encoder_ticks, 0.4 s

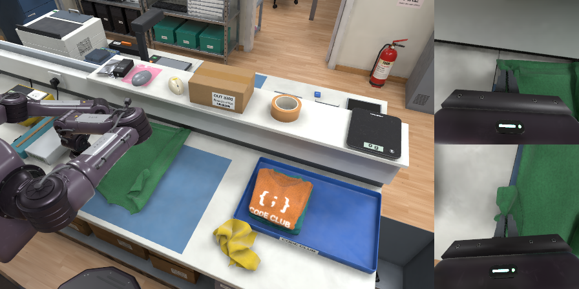R joints 88 5 -107 98 -69 -18 164, 414 65 40, 22 8 -97, 32 -95 -1, 4. L joints 72 14 -95 61 -36 -42 122, 715 50 31, 70 5 -71, 6 -100 -1, 4. Torso joints 779. Base. Camera -108 -712 975, 64 29 -72, 40 -92 -1
3046,2104,832,3168,1263,1841,3909,4,2863,2205,971,2747,1641,1566,3432,4,779,0,0,2048

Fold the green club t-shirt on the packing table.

3079,2172,866,3238,1239,1865,3912,0,2876,2187,995,2747,1600,1548,3442,2,780,0,0,2048
